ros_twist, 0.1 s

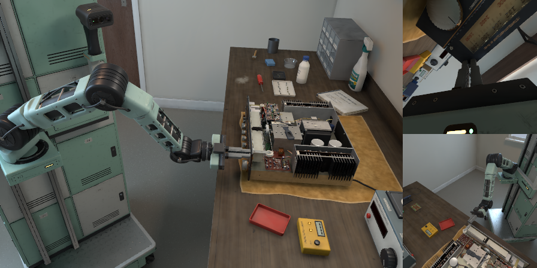R 698 458 922, 69 72 0, -61 58 53, 5. Camera 1265 -207 1603, -63 52 -57, 63 78 2

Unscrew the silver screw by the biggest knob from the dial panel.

twist: {linear: {x: 0.000, y: 0.000, z: 0.000}, angular: {x: -1.42, y: -1.50, z: 0.00}}
gripper: {position: 0.000}
